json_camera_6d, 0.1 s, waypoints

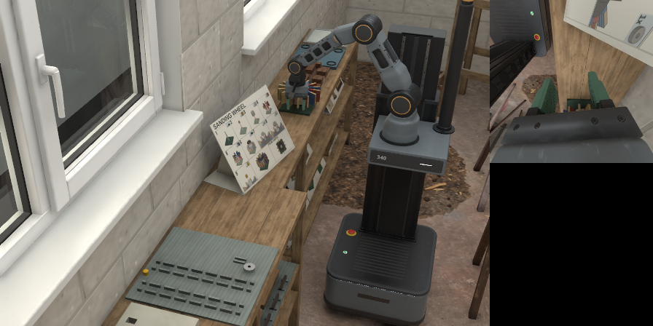R 218 -246 2797, 0 85 53, -100 -5 8, 53. Base. Camera 1437, 0 -85 -53
{"arm": {"position": [0.218, -0.246, 2.797], "rotation": [-0.100, 0.524, -0.846, -0.995, -0.055, 0.083], "gripper": 0.053}, "base": [0.000, 0.000, 0.000]}

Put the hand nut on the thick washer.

{"arm": {"position": [0.207, -0.201, 2.748], "rotation": [-0.030, 0.519, -0.855, -1.000, -0.018, 0.024], "gripper": 0.053}, "base": [0.000, 0.000, 0.001]}
